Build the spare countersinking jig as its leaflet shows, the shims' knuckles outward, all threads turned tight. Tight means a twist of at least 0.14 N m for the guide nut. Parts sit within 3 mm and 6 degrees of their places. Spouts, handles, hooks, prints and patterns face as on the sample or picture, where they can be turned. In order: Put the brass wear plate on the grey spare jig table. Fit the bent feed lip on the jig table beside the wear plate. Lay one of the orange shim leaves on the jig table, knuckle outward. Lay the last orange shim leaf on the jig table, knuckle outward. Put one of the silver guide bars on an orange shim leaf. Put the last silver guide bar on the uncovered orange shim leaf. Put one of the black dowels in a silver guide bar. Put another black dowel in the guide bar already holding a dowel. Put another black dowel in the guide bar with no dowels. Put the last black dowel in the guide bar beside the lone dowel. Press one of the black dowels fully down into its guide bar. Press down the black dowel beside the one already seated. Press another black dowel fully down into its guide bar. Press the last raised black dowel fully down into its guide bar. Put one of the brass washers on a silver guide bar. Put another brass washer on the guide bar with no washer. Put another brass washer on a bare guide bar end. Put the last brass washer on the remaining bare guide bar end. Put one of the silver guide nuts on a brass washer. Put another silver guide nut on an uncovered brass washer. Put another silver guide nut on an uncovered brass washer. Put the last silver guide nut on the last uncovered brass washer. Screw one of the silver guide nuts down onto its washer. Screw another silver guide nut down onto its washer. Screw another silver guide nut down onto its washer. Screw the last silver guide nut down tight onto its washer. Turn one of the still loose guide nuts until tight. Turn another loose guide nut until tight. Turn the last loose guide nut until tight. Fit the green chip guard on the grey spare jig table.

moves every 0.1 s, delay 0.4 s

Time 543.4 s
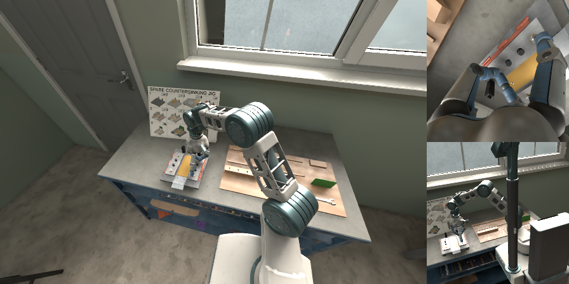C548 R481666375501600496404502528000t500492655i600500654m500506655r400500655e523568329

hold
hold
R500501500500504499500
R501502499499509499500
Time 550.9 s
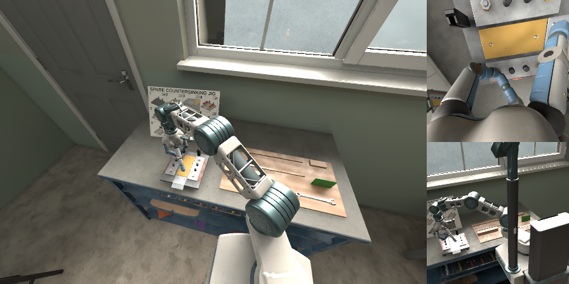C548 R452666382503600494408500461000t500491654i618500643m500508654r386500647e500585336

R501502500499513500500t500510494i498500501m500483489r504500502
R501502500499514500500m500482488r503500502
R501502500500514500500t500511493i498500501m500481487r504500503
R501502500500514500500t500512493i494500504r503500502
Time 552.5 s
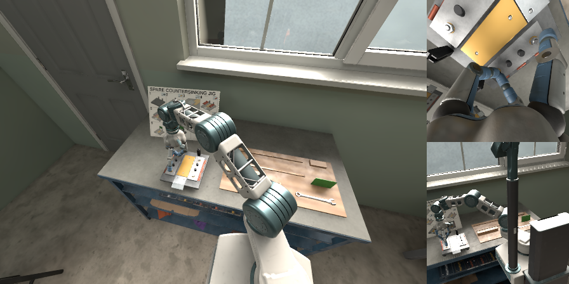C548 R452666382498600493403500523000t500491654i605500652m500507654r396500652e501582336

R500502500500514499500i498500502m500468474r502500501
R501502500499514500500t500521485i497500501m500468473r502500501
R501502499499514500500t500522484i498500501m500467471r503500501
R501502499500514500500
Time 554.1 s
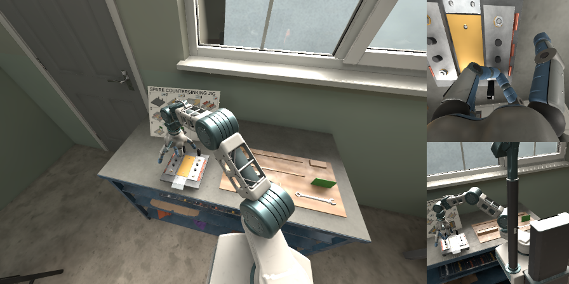C548 R452666382494600496447500585000t500492654i598500656m500507654r402500655e502577334

R501502500500507500500
R501502500500510500500
R501502500500510500500
hold
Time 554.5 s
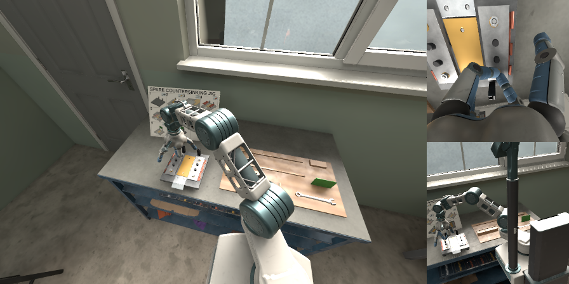C548 R452666382494600497453500589000t500492654i598500656m500507654r402500655e502577334

hold
hold
R500500500
hold
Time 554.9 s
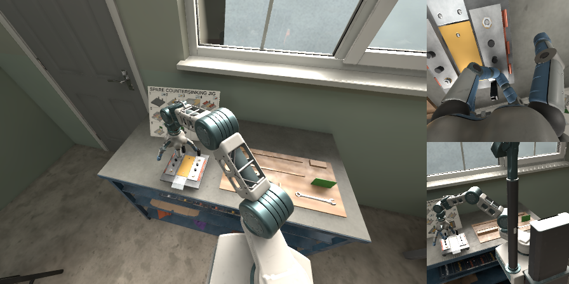C548 R452666382493600498464500593000t500492654i598500656m500507654r402500655e502576333

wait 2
Rt500520485i501500499m500468473
Rt500512492i510500495m500480485r491500495
Rt500500501i518500489m500498498r482500489
Rt500493503i523500485m500508503r482500489
Rt500492504i519500486m500510504r486500490
Rt500491504r489500491
Rt500496502m500504502r491500493
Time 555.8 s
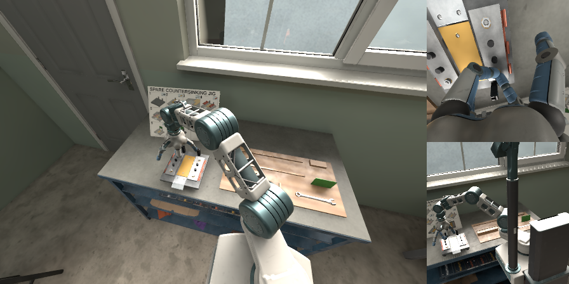C548 R452666381493600498465500594000t500492654i602500654m500507654r398500654e502576333

R500498500t500500501r494500496
R501493500t500502500m500499500
R501489500500496500500t500502499r499500499
R501491500500485500500t500501499
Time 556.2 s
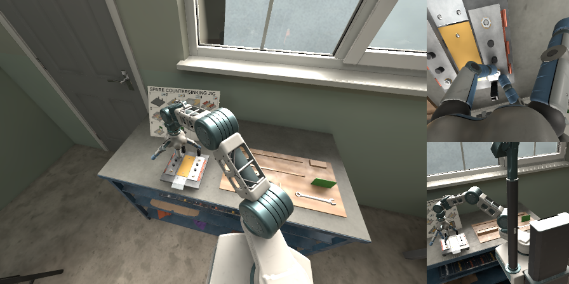C548 R452666381494600498465500594013t500484658i623500639m500516658r380500642e502576333

R500496500501474500500
R500498500501467500500
R499498500502464500500
R500498500502464500500
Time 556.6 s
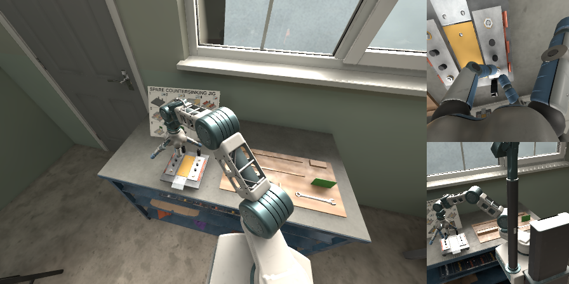C548 R453663382494600498460500592011t500485658i624500638m500515658r376500638e503575333

R500498500501464500500
R500498499501463501500
R500499499501463501500
R500499500501463500500
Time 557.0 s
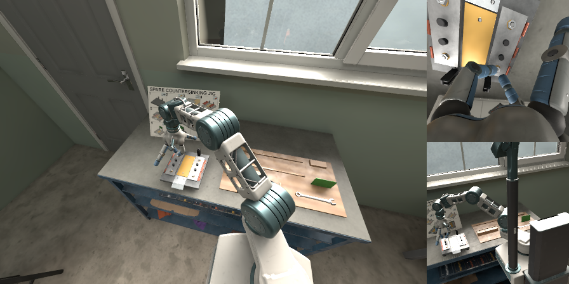C548 R453662382495600497422498562011t500485657i624500638m500515658r376500638e503576333

R500499501501464500500
R500501500501464501500
R500502500501469501500
R500501500500482500500
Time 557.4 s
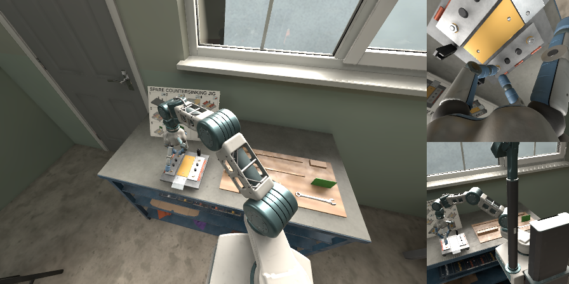C548 R453661382496600496400497506011t500485657i624500638m500515658r376500638e503578334

hold
R500500500500500500500
hold
hold
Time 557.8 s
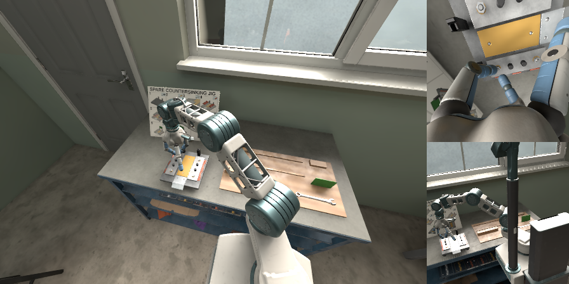C548 R452662381497600496406496466011t500485657i624500638m500515658r376500638e503579334

R500505500
R501509500
R501511500
R500510500
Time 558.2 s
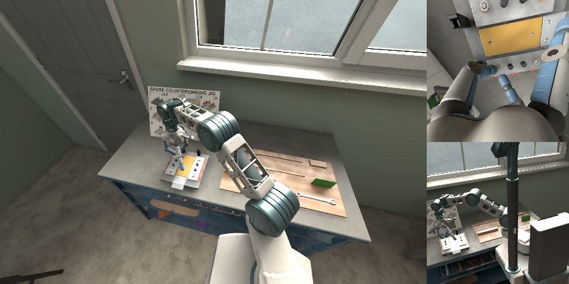C548 R452662382497600495407496464011t500485657i624500638m500515658r376500638e503580335

R500506500
R500502500
hold
hold
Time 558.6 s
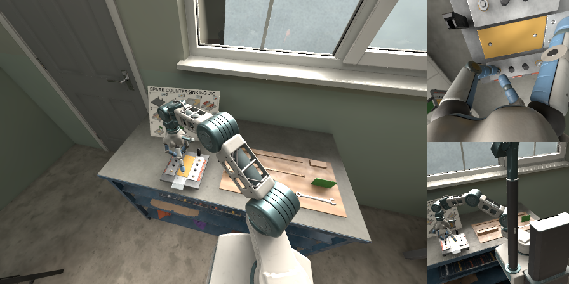C548 R453666381498600495407496464011t500485657i624500638m500515658r376500638e503581335

Rm500494500
hold
Rt500501500m500498499
Rt500506497i499500501m500493495r501500501
Rt500508497i498500502m500491495r502500502
Ri497500503r503500503
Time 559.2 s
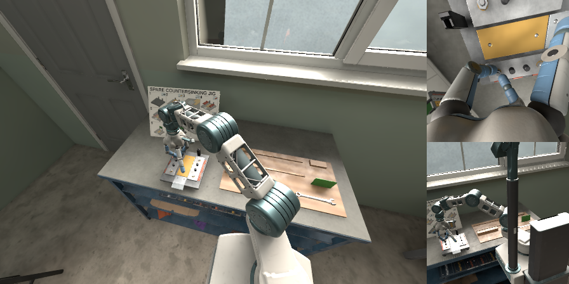C548 R452667381497600496407496464009t500485658i624500638m500513659r376500638e503581335

Rm500493497
Rm500496498r502500502
Rt500502499i498500501m500495497
Rt500503499i498500501m500494497r502500501
Ri498500502m500492496r502500501
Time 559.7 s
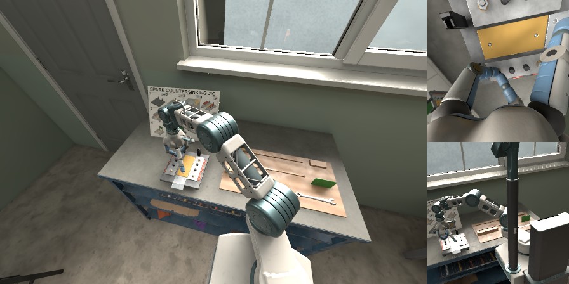C548 R452666382497600496407496465000t500491655i622500640m500508655r378500640e503581335

Rt500504498i495500504m500491495r502500502
Rt500505497m500490494r505500504
hold
Rt500506497i497500502m500488493
Rt500507496i497500502m500487492r503500502
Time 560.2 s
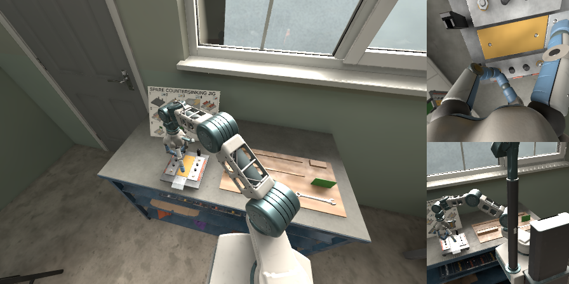C548 R452666382497600496407496465000t500492655i619500642m500508655r381500642e503581335

Rt500508496i497500502m500486491r503500502
Rt500509495i497500502m500485490r503500502
R500502500500503500500m500484490r503500502
R500502500500508500500t500510494i498500502m500482488r503500502
R500502500500512499500
R500502500499514499500t500511493i497500502m500480487r503500502
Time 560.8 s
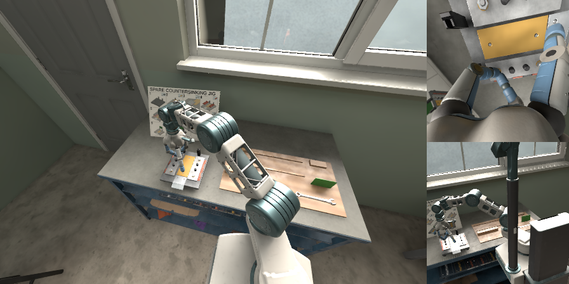C548 R452666382497600496407496465000t500492655i613500647m500508655r387500647e503581335

R500502500499514499500t500512493i499500500m500479486
R500502500499514499500t500513492i501500499m500478485
R500502499500514499500i499500501m500477484r502500501
R500502499500514500500t500514491i497500502m500476483r502500501
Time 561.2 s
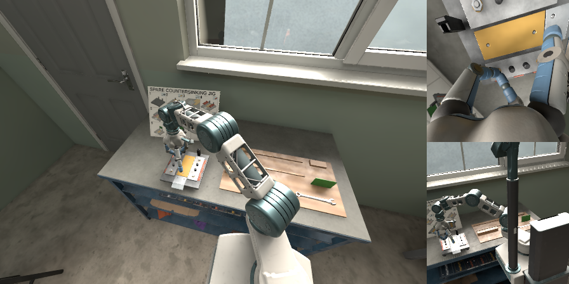C548 R452666382497600496404496474000t500492655i611500649m500508655r389500648e503581335

R500502500500514500500
R500502500499514499500t500516490i499500500m500475481r502500501
R500502500499514499500t500516489i499500501m500474480r502500502
R500502499499514499500t500517489i497500501m500473480r503500502
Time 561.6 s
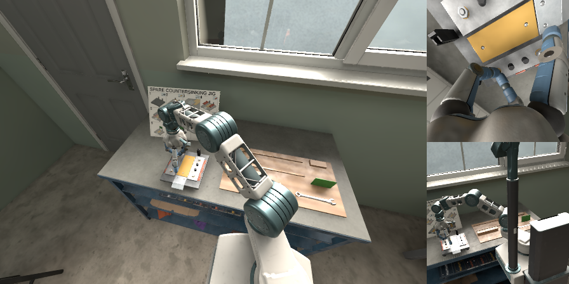C548 R453666382498600496400497496000t500492655i610500649m500507655r392500650e502580335

R500502499499514499500t500517488i496500502m500472478
R500502499499514499500t500518488i499500501
R500502499500514499500i498500501m500471477r502500501
R500502500500514500500t500519487i497500501m500470476r502500501
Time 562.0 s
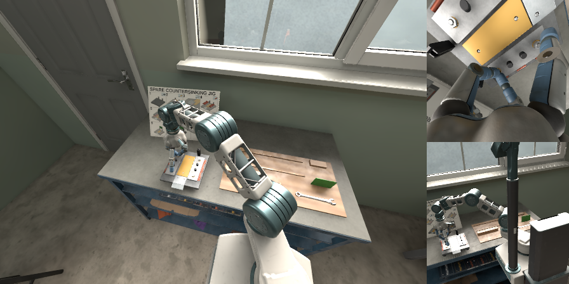C548 R453666382497600496401498514000t500492655i608500651m500507655r394500651e502580335

R500502500499514500500i499500500m500469475r502500501
R500502500499514499500t500520486i498500501m500468474r503500501
R500502500500512499500t500521485i498500501m500468473
R500502499500508499500i496500502m500467472r502500501
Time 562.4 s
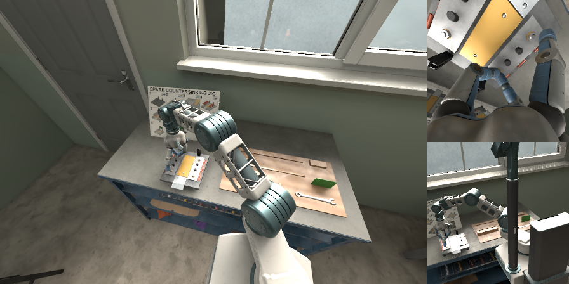C548 R452666382497600496407499536000t500492654i605500653m500507655r396500653e501579334

R500500500500500500500t500522484m500466471r502500501
Rt500523483i497500501m500465469r502500501
hold
hold
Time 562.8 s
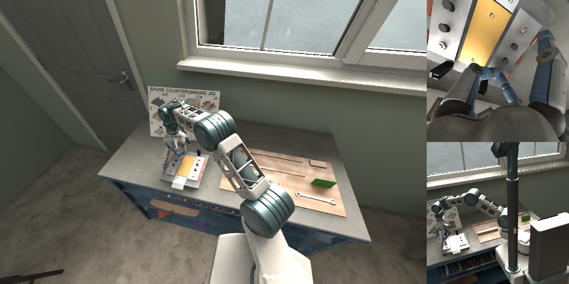C548 R453666382497600496414500551000t500492655i602500653m500506655r399500654e501579334

hold
R500500500500501500500i499500501r502500501
R500501500500505500500
R500502500500510500500
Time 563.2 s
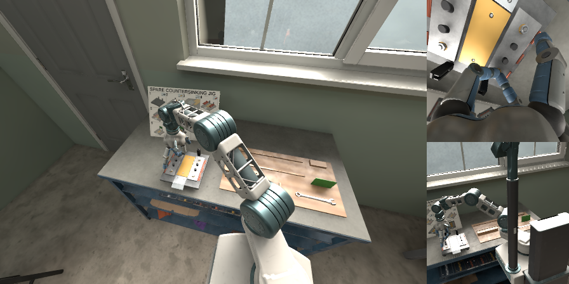C548 R452666382497600496414500550000t500492654i598500655m500506655r401500655e501579334

R500502500499513499500
R500502500499513499500
R500502500499513499500
R500502500500513499500
R500502500500513499500
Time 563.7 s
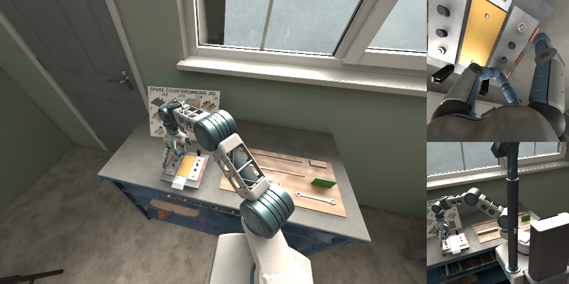C547 R452666382497600496419500558000t500492654i598500656m500506655r403500656e501578334

R500502500499513500500
R500502500499509500500
hold
hold
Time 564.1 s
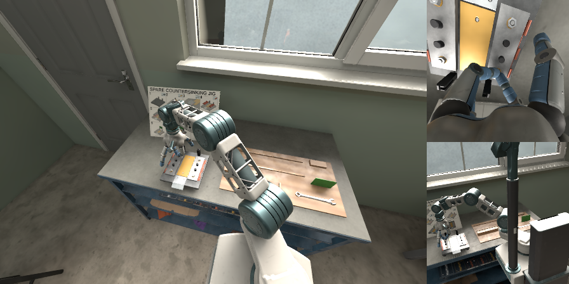C548 R452666382497600496430501571000t500492655i597500656m500506655r403500656e500578334

R500500500500500500500
hold
hold
hold
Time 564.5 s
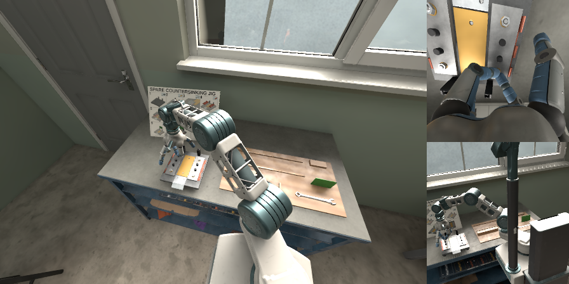C548 R452666382497600496437502578000t500492655i597500656m500506655r403500656e500578334

Rm500466470
Rt500518487i505500497m500471477r495500498
Rt500506496i515500491m500488492r486500492
Rt500494502i521500486m500506501r477500486
Rt500492503i518500488m500510503
Rt500491504i512500492m500512504r486500490
Ri506500496m500508503r492500493
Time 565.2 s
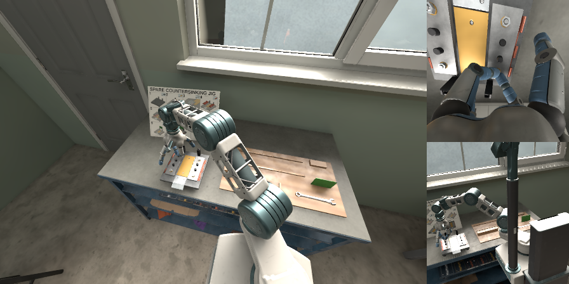C548 R452666382497600496436501577000t500492655i599500655m500506655r401500655e500578334

Rt500499500i505500496m500503501
Ri504500497
Rm500499500
Rt500501500
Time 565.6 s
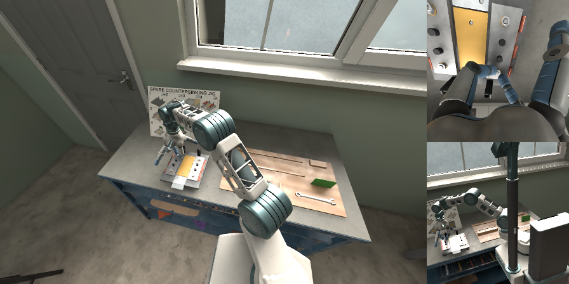C548 R452666382497600496437502578012t500484658i620500642m500515657r380500642e500578334

hold
R500495500m500499500
R500488499
R499481493
R497478486501500499500
R494483473502499498500
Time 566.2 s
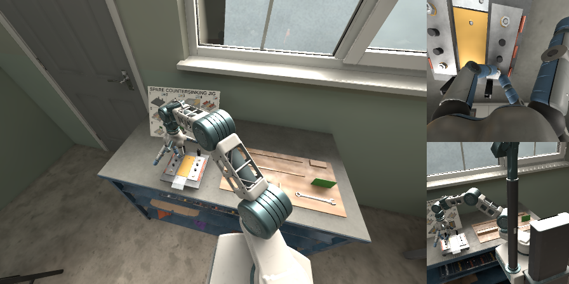C548 R452666382497600495437502578012t500485657i624500638m500516658r376500638e500578334

R490492460502498498500
R489501457502498499500
R491506462502499499500
R494510473501499499500
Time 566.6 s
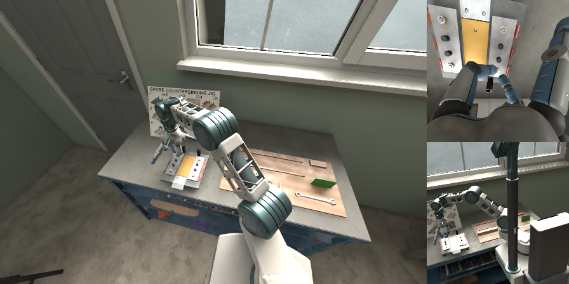C548 R451658377498600497437501578011t500485657i624500638m500515658r376500638e501574331

R496511484
R498508493
hold
R500501499
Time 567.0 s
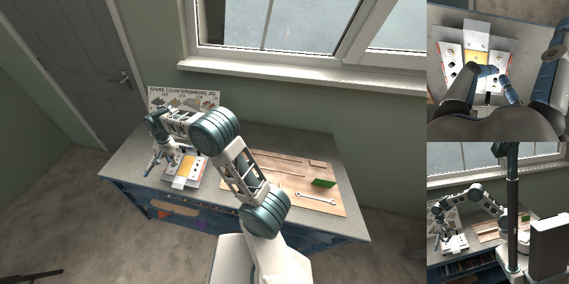C548 R448659361499600500435500576011t500485657i624500638m500515658r376500638e500566321

hold
hold
R500503500
R500508500
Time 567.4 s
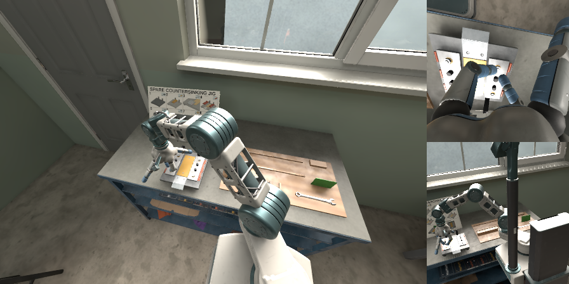C548 R447662358500600500435500576011t500485657i624500638m500515658r376500638e499566319

R500511500
R501511500
R501507500
hold
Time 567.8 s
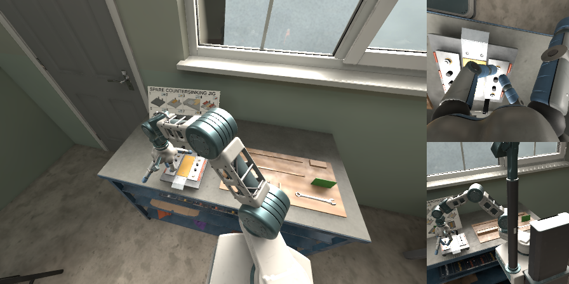C548 R447664358500600500435500576011t500485657i624500638m500515658r376500638e499567319

hold
Rt500504500m500496500
Rt500505500m500495500
Rt500505500m500499500
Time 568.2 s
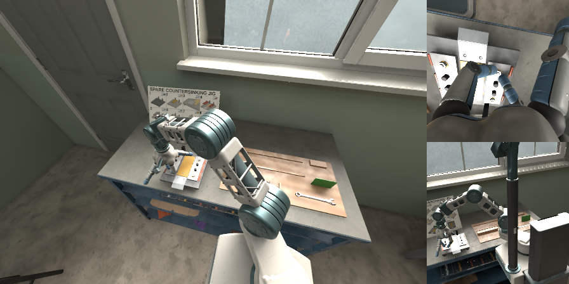C548 R447667358500600500435500576011t500485657i624500638m500515658r376500638e498568320

Rt500508495i499500501m500486492r501500501
Rt500518487i496500503m500470479r504500503
Rt500519486i494500506m500468477r507500506
Rt500513492i493500506m500478485
Rt500513492i493500505m500478485r507500505
Rt500514492i495500504m500477484r507500505
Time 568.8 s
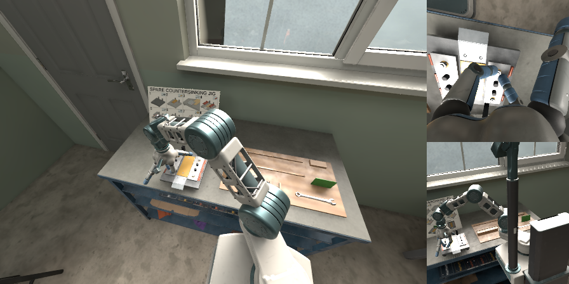C548 R447667358500600500435500576007t500488658i624500638m500514658r376500638e498568320

Rt500515491i496500503m500476483r507500505
Rt500515490i494500504m500475482r507500505
Rt500516490i496500503m500474481r507500505
Rt500516489i496500503m500473480r506500504
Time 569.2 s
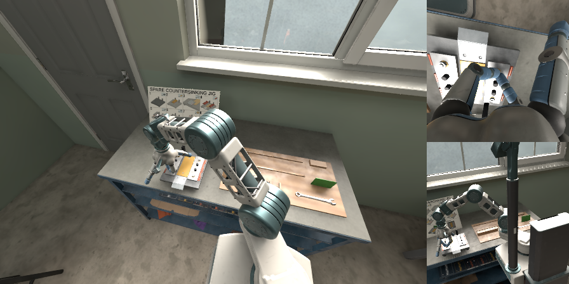C548 R447666358499600500435500576000t500493654i617500645m500507654r383500644e498568320

Rt500517489i496500502m500472479
Rt500518488i499500501m500471478
Rt500518487m500471476r502500501
Rt500519487i498500501m500470476
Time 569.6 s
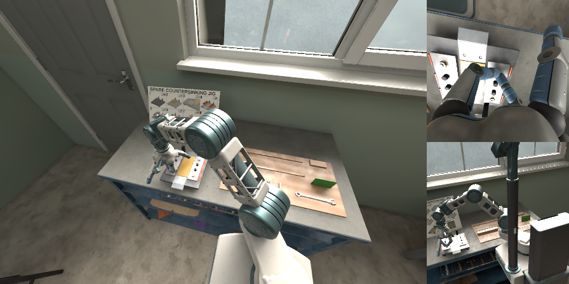C548 R447666358500600500435500576000t500493654i611500649m500507655r392500651e498568320

Rt500520486i500500499m500469474r502500501
Rm500468473r503500501
Rt500521485i497500502m500467472r503500501
Rt500522484i492500504m500467471r503500502
R500502500500505499500m500466470r503500502
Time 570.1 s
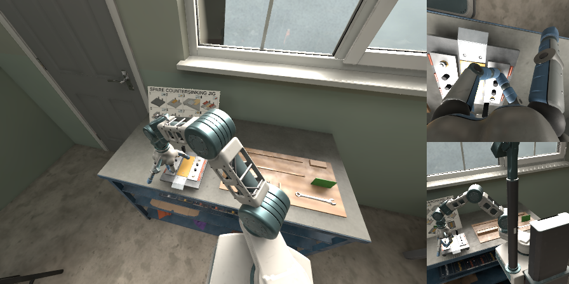C548 R447666358499600500435500576000t500493654i608500651m500507655r396500653e498568320

R500502500500510499500
R500502500500513500500i496500502
R501502500500514500500
R500502500500515500500
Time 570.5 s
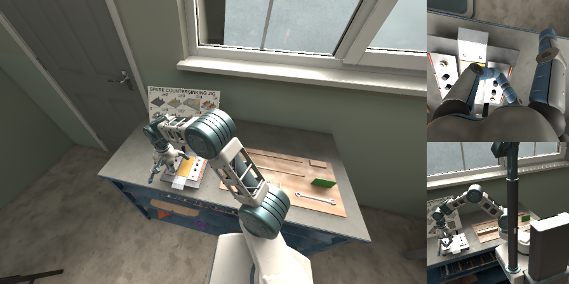C548 R447666358500600500435500576000t500493654i604500653m500507655r399500654e498568320

R500502500500515500500
R500502500500514500500
R500502500500514500500
R500502500500514500500
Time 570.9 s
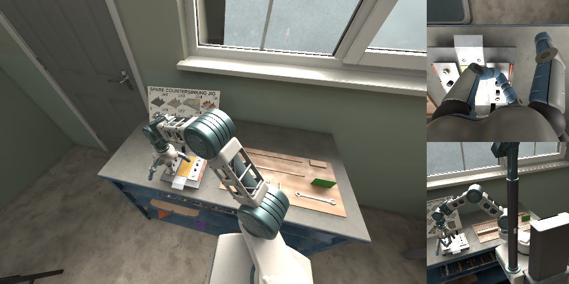C548 R447666358500600500453500588000t500493654i598500655m500507655r401500655e498567320

R500502500500514500500
R500502500500514500500
R500502500500515500500
R500502500500515500500
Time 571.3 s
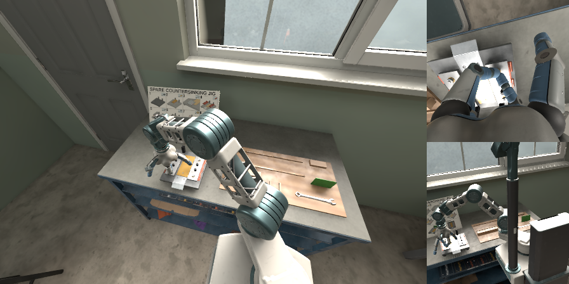C548 R447666358500600500470500595000t500493654i598500655m500507655r401500655e497567320

R500502500500514500500
R500502500499514500500
R500502500499514500500
R500502500500514500500
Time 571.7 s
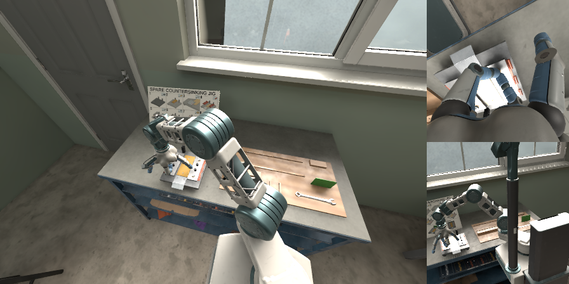C548 R447666358500600500493500600000t500493654i598500655m500507655r401500655e497567319

R500502500500514500500
R500502500500515500500
R500502500500515500500
R500502500500514500500
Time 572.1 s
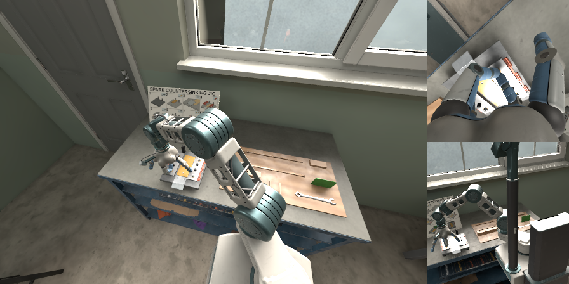C548 R447666358500600500513500599000t500493654i598500655m500507655r401500655e496566319

R500502500500514499500
R500502500500514499500
R500502500500514500500
R500502500500514500500
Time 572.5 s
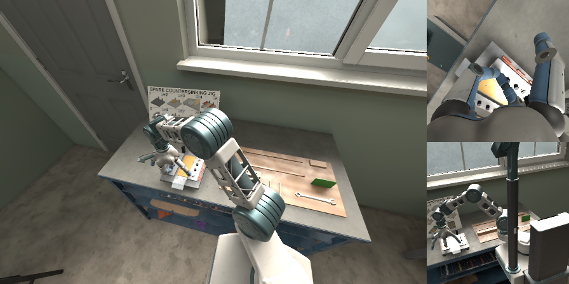C548 R447666358499600500531500595000t500493654i598500655m500507655r401500655e496566319

R500502500500515500500
R500502500500515500500
R500502500500515500500
R500502500500514500500
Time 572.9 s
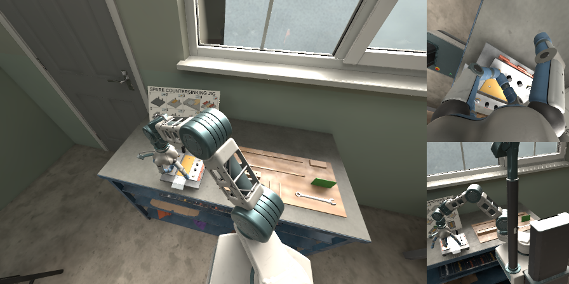C548 R447666358500600500549500587000t500493654i598500655m500507655r401500655e495566319

R500502500500514500500
R500502500500515500500
R500502500500515500500
R500502500500514500500
